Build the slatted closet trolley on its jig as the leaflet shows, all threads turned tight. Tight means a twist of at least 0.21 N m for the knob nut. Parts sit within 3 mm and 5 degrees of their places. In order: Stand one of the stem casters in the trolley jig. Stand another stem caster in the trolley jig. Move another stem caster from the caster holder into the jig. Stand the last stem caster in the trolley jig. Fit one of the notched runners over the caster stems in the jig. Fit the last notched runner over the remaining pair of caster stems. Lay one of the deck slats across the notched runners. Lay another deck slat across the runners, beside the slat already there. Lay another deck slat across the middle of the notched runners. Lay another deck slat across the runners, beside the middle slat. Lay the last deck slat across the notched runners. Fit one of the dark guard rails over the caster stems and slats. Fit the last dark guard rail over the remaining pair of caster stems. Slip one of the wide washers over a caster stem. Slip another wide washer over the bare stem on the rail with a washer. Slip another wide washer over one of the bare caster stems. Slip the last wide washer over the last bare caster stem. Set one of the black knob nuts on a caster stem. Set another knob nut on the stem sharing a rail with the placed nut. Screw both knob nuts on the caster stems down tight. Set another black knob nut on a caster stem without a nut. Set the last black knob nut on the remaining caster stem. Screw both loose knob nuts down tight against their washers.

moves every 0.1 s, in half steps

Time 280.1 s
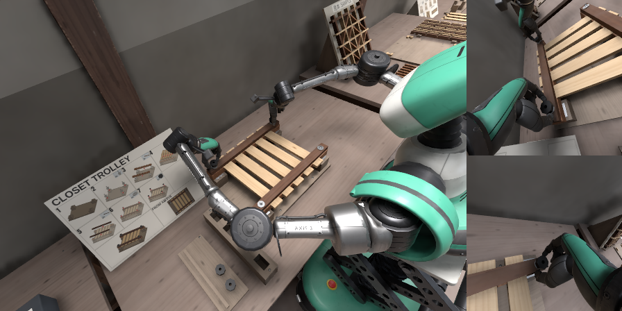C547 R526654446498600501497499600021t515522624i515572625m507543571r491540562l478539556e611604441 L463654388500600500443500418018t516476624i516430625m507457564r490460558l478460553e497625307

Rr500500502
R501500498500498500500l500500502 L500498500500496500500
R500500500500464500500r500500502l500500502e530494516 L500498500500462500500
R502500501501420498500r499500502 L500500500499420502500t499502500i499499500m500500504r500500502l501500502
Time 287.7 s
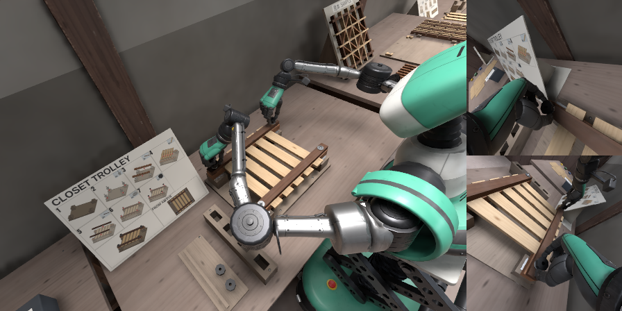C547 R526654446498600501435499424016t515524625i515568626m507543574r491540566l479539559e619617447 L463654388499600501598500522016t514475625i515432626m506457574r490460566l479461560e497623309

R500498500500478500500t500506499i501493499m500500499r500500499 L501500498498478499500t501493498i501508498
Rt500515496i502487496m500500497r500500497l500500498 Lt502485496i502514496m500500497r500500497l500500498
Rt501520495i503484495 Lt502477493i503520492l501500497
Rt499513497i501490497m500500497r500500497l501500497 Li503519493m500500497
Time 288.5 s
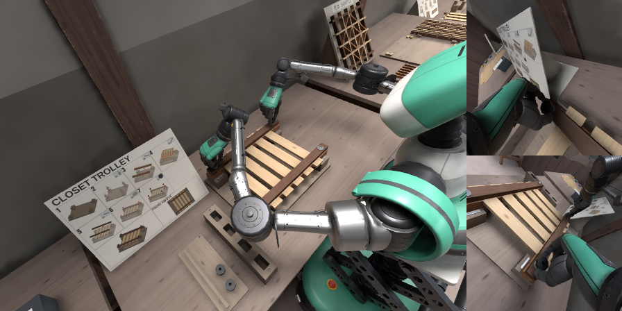C547 R526654446498600500443499418015t516525624i515566625m507543568r491540561l479540555e616617445 L463654388500600501595500531013t515473624i516435625m506456568r491460561l479460555e497623312

hold
Rm500500497r499501497l500501498 Lm500500497r500499497l500499498
hold
Lm500500497r500499498l500499498
R498500499502506501500m500501498r500501499l500501498 L500498500500504500500
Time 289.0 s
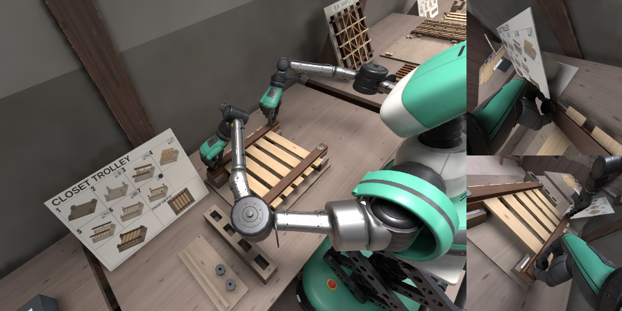C547 R526654446498600500443499418015t516525624i515566625m507543565r490540558l479541553e616617445 L463654388500600501595500531013t515473624i515435625m506456564r490459557l479459552e497623312

R499500502502542501500 L500498500500528500500
R501500503500584500500 L501498498500556500500m500499499r500498499
R502500501499600502500m500501499r500501499e584482528 L503498499500568500500e497494437
R500500500499600502500t500511497i501489497 L500498500500568500500
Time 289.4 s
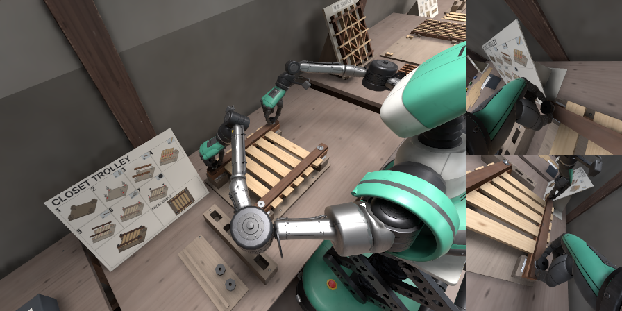C547 R525654446498600501415499447015t515525624i515566625m507544563r490541557l478541551e629616450 L464654388500600500600500505013t515473624i515435625m506456563r490458556l478459551e496622304

R502500501499598502500t501513497i502487496r500502499 L500498500500566500500
R502500501499596502500t501515497i502485496 L500498500500566500500
R502500501499596502500t501517496i502483495 L501498498501566498500
R502500501499604502500t502519495i503481494e478482494 L501498498501570498500
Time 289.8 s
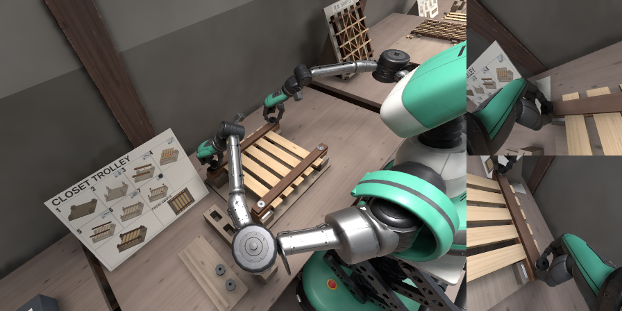C547 R526654446498600501401498514015t515526624i515566625m507545563r490543556l478541551e635609451 L463654388499600499591500458014t515473624i515434625m506455563r490457556l478459551e497622293

R502500501499610502500 L500498500503574499500
R500500500499612502500 L500498500503576499500
R501500498500612500500e416482469 L501498498501576498500
R501500498500614500500e410474459 L500498500501576498500
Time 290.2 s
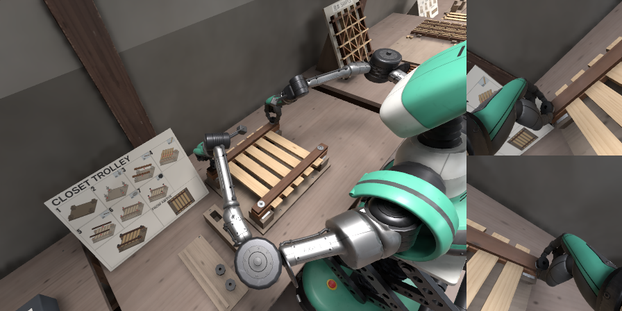C547 R525654446497600500449499586014t514527624i517566626m507545563r490543556l478541551e623606447 L464654388500600500551500414014t515473624i515434625m506455563r490457556l478459551e498623287

R501500498501602498500t502512497i501487496 L500498500501570498500t501486496i502514496
R502498497501562498500t500503499i500497499 L500498500503546499500t500497499i500503499
R502500497501512498500t500499500i500501500 L500498500500510500500t500501500i500499500
R504500500499454497500t500498500i500501500e538494519 L503498499500468500500t499501500i500498500e502490489
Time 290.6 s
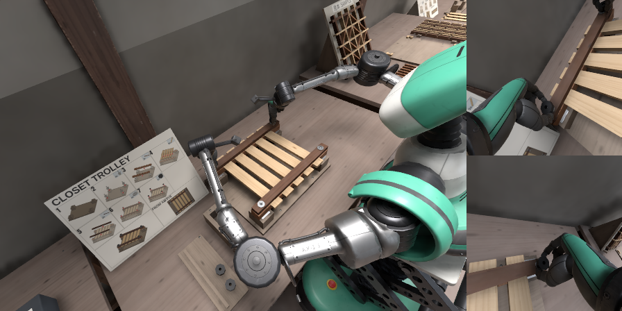C547 R525654446497600501492499600016t514526624i516568626m507545563r490543556l478541551e612604441 L463654388500600500521500402016t516475624i515433625m506455563r490457556l478459551e498624288

R503500502499410497500t500498500i500501500 L503498499500438500500t499502500i500498500
R503498499500390500500t499498500i500502500 L503498499500426500500t500502500i500498500
R501500498500388500500t499497500i500503500e585514534 L502500501499424502500t500504500i500496500m500501503r500501502l500501502
R498498499500388500500t500498500 L500498500501426503500t500503500i500496500m500501506r500503503l500501504
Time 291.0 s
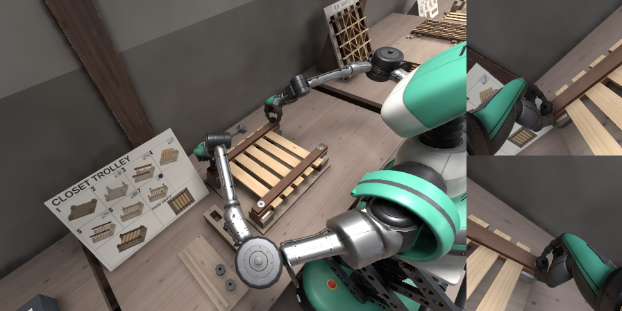C547 R526654446499600501429499570020t514523624i516570626m507545563r490543556l478541551e628605449 L464654388500600500565500424020t515477624i515430626m506456563r490457556l478459552e498622288

R498498499500392500500 L500498500502428501500m500500507r500502506l500501503
R500496500499398502500i500501500m500499505r500498504l500500503 L500500500500432500500i500499500m500500506r500501504l501502503e493496538
R500496500499402502500i499501500m500498507r500499504l500499503 L500500500498436499500m500500506l501502503
R500498500499402502500m500499508r500498507l501498506 L500498500500436500500i500501500r500500502
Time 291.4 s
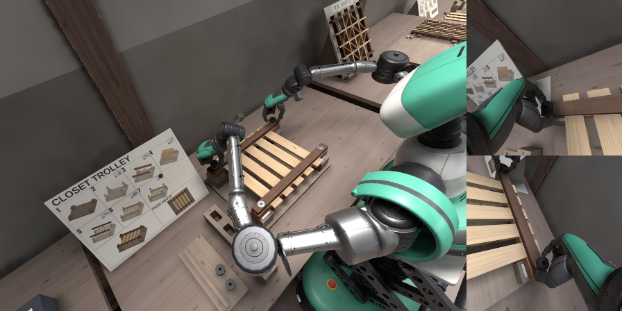C547 R526654446499600501400499503021t514522624i516572626m507544567r490542559l478541553e634611452 L463654388500600501593501464022t515479624i515427626m506456571r490459561l479461556e497622295

R499498502499402502500m499500506l500499504e468530494 L502500501500434500500
R497498501499400502500t500504501i499495500m499500505r500499506l501499505 L502500501497432501500t500495500i500506500r500500504l500499503
R498496499500394500500 L500500500497428501500m500500501
R499500497500408500500t501504500i500494500m500500502 L501502498498438499500i500506500
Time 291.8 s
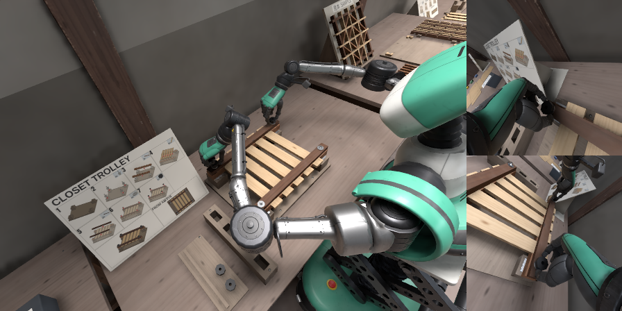C547 R526654446498600501424500435017t515524625i515569626m506543573r490540565l479539559e623617448 L463654388499600501599501514017t515476624i515431626m506456574r490459565l479461559e496622307

R499498497499446502500t500501500i500494500 L503502499498462499500t500501500i500506500
R500498500500478500500t500506499i501495499 L503500499498484499500i500506500
R500498500t500515497i502488497m500500498r500500498l500500498 Lt501496499i501505499
Rt501523494i503482494m500500497r500500497 Lt501488497i502512496m500500497r500500498l500500498
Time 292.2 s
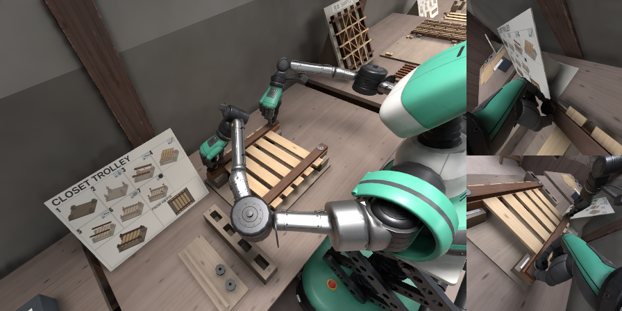C547 R525654446498600501443499418016t516524625i516566626m506543574r490540566l479539559e616618445 L463654388499600501595500532016t515476624i515434626m506457574r490459566l479461560e497623312

Rt501523493i503481493l500500497 Lt502480495i503518493r500500497
Rt500523493i502480493m500500497r500500497 Lt502480495i503520493m500500497l501500497
Ri502480493m500500497r500500497l501501498 Lm500500497r500500497l501499497
Rm500500497l501501498 L500498500m500500497r500500497
